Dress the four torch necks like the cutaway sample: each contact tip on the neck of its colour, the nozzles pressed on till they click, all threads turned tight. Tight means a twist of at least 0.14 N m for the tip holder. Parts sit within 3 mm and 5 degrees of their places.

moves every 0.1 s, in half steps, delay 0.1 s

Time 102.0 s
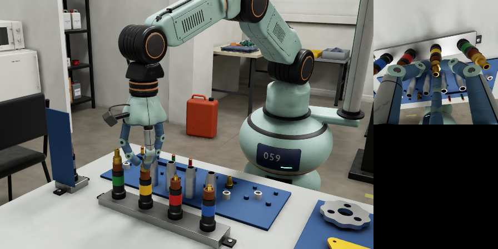C519 R480585435500600500467500594020t500482646i516508646m485511646e538501497

R506406508500456500500t500500501i501501500m500499500
R511400517500450500500i503502502
R523406531500446500500
R536418543502442499500
R548444559502438499500
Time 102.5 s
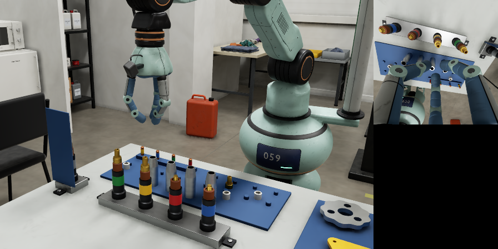C519 R484559440500600499429500570018t500483647i515509646m485508646e543491503

R559476571500434500500
R561508574500434500500
R559536571503434500500
R550560560503432500500
R543574552502432499500
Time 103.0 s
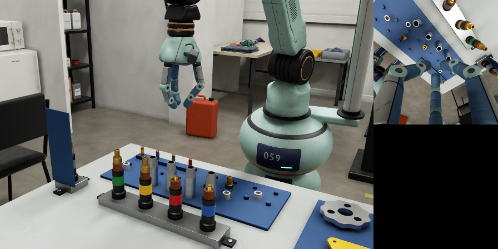C519 R500560459499600499401499515019t500483647i515509647m485509646e558472518

R536584543502432499500
R527592532502434499500
R517598520500436500500
R508600509500438500500
R504600505500440500500
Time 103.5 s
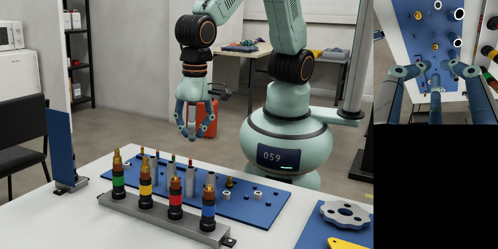C519 R507584468500600500411500454019t500483647i515509647m485509646e560471519

R501598502500444500500
R500576500500450500500
R500550500500454500500
R500526500498468501500
hold
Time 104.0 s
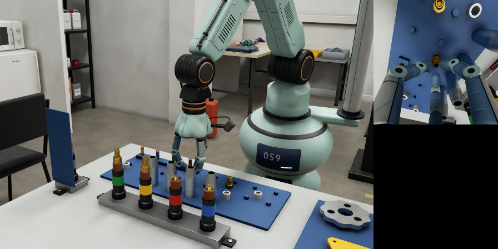C519 R508605469500600500444501417019t500482647i515509647m485509646e552479511

R498500501
hold
hold
R500510500
R500522500t500503500i498499500m501499501
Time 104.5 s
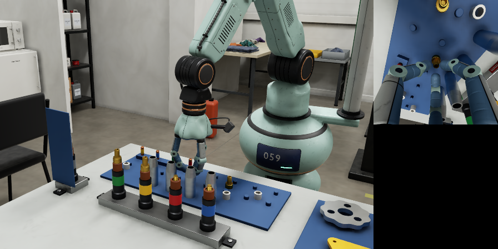C519 R508605469500600500445500416019t500483647i515509647m485509646e551479511

R500522500t500506500i495498500m504498501
R500514500m504498500
R500508500t500506500i495497500m505497500
Rt500506500i495497500m505497500
Rt500501499i499499499m501499499
